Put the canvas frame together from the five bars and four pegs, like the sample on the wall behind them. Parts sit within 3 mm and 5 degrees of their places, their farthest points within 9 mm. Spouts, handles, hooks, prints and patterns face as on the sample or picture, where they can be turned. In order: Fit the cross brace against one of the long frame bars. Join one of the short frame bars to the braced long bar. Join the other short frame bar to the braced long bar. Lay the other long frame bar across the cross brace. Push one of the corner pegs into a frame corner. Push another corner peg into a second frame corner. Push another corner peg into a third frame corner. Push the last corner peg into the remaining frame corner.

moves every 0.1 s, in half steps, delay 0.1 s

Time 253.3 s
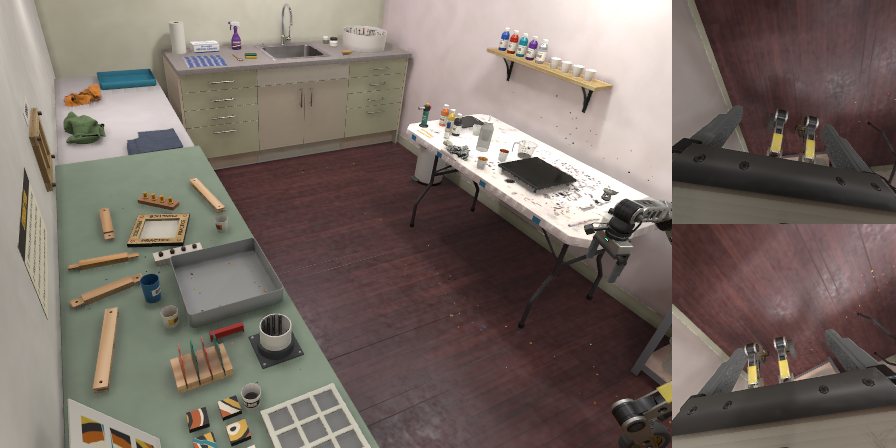C533 R727717542500600500489500599110e788683574 L744723445500600500490500599110e806683411

hold
R500498500 L500496500
R500490500e500490500 L500488500e500490500
R500478500e500476500 L500478500e500476500
R500466500e500464500 L500468500e500466500
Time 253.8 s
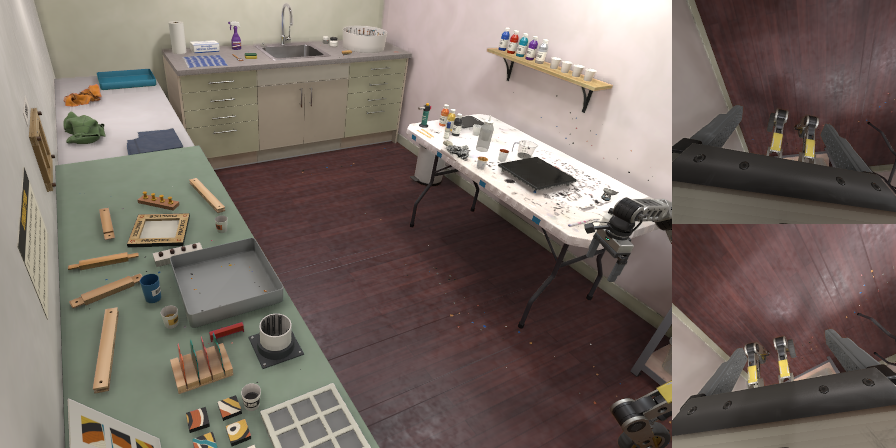C533 R727714542500600500490500599110e788681574 L744720445500600500490500599110e806680411

R500458500e500460500 L500460500e500460500
R500450500e500458498 L500452500e500456502
R500450500e499456496 L500448500e501456504
R500456500e500458498 L500454500e500458502
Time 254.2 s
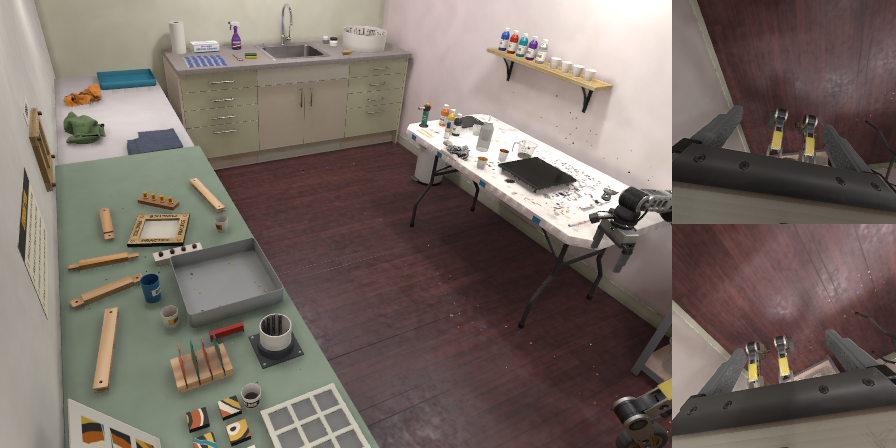C533 R727704542500600500489500599110e788672573 L744710445500600500490500599110e806671412

R500460500e500460500 L500460500e500460500
R500460500e500460500 L500460500e500460500
R500458500e500460500 L500458500e500460500
R500460500e500460500 L500460500e500460500
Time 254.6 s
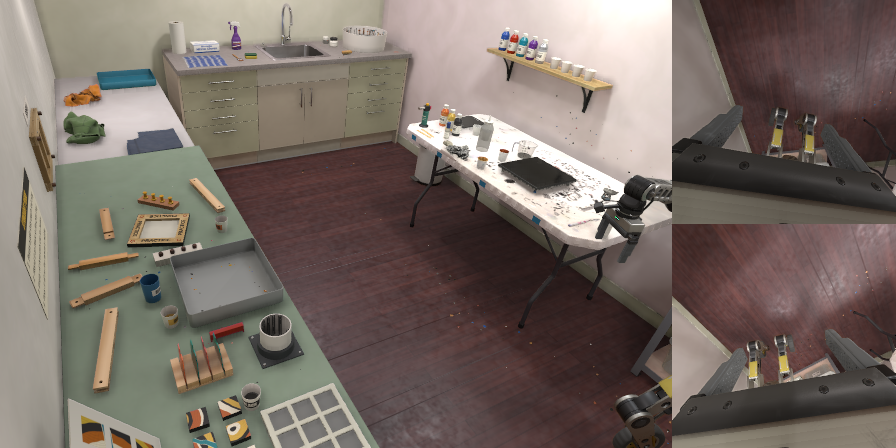C533 R727695542500600500489500599110e788663573 L744701445500600500490500599110e806662412

R500464500e500460502 L500464500e500460498
R500462500e500458502 L500462500e500460498
R500458500e500458500 L500458500e500458500
R500456500e500458500 L500458500e500458500
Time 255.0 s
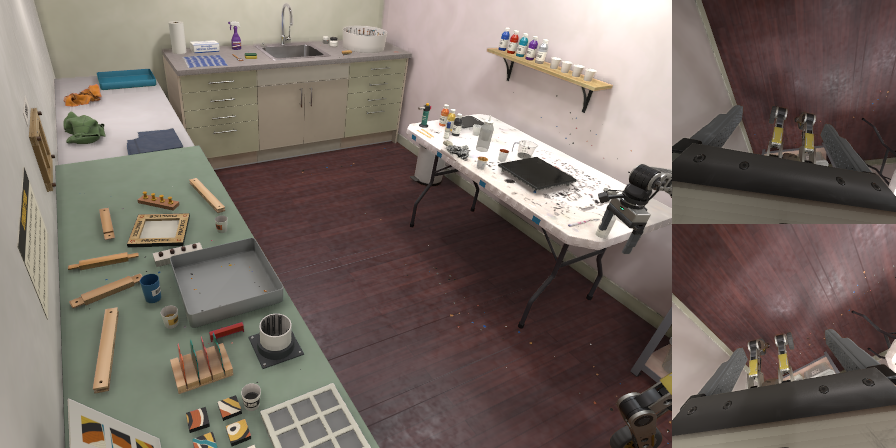C533 R727686542500600500490500599110e788654573 L744692445500600500490500599110e806653412

R500458500e500458500 L500458500e500458500
R500458500e500458500 L500458500e500458500
R500460500e500458500 L500460500e500458500
R500458500e500458500 L500458500e500458500
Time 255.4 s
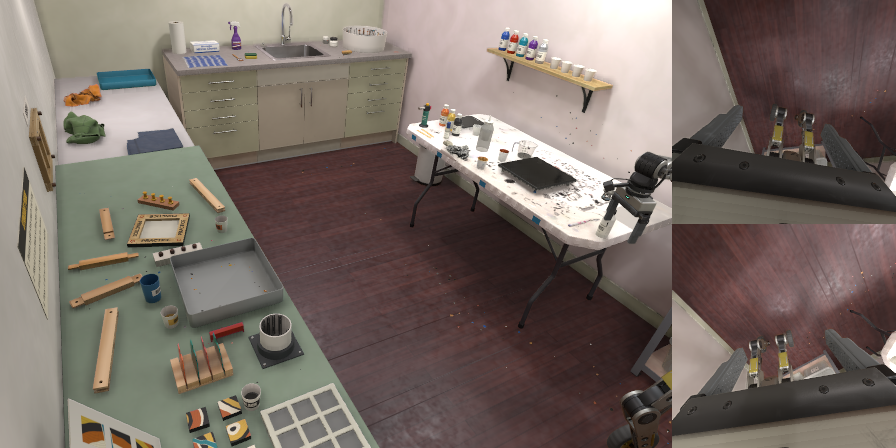C533 R727677542500600500490500599110e788645573 L744683445500600500490500599110e806644412

R500460500e500458500 L500458500e500458500
R500458500e500458500 L500458500e500458500
R500462500e500460502 L500464500e500460498
R500472500e501462506 L500472500e499462496
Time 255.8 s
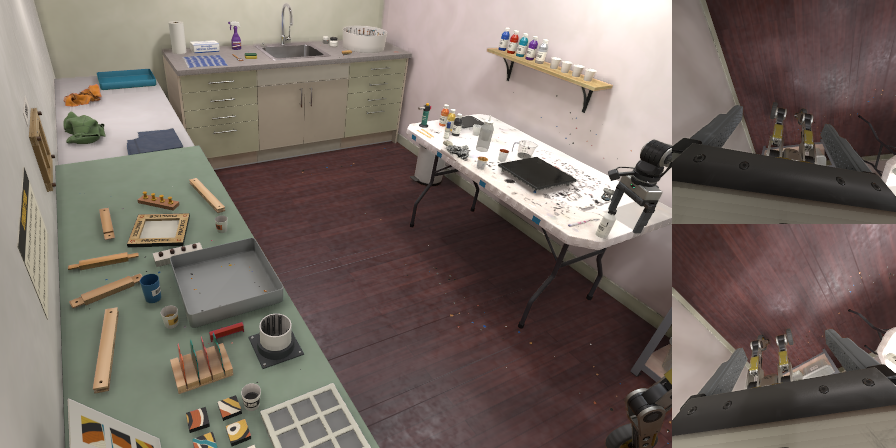C533 R727668542500600500489500599110e788635573 L744674445500600500490500599110e806635412

R500484500e501474506 L500484500e499474496
L500494500
hold
hold
